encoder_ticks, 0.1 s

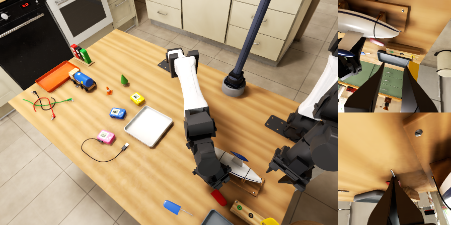R joints 50 62 39 47 75 -23, 423 177 14, 12 56 -82, -97 22 1, 1. L joints -10 -21 122 48 76 -7, 326 311 134, 53 -15 -83, 6 99 -14, 35. Camera 640 259 711, -40 -45 -80, -67 74 -8
2617,2755,2489,2587,2897,1792,1,1934,1809,3440,2590,2915,1968,35

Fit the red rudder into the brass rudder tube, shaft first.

2613,2722,2543,2585,2867,1805,0,1904,1871,3311,2678,2851,1968,35
